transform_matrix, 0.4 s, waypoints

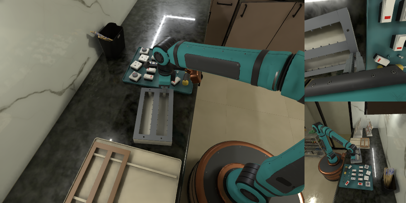R 501 -354 62, 0 -1 -100, -5 -100 1, 8. Base. Camera 513 157 692, 6 -57 -82, -100 -6 -3
matrix: 0.999 -0.051 -0.003 0.501 -0.051 -0.999 -0.005 -0.354 -0.003 0.006 -1.000 0.062; gripper: 0.008
base: 0.000 0.000 0.000

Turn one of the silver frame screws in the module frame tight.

matrix: 0.894 -0.449 -0.004 0.501 -0.449 -0.894 0.005 -0.354 -0.006 -0.003 -1.000 0.063; gripper: 0.000
base: 0.000 -0.001 0.001
